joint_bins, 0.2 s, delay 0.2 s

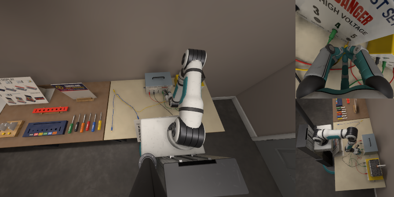R joints 13 68 127 -8 -60 105, 512 -75 854, 72 -4 -70, -27 -94 -22, 7, tips 0 -12 145, 11 -4 145, 7 9 145, -6 10 146, -12 -6 146. Torso joints 866. Base. Camera 6 182 1792, 45 -3 -89, -7 -100 0

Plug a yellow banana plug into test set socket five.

129 129 127 125 125 127 0 128 128 128 128 128 128 128 128 128 128 128 128 128 128 128 128 128 128 128
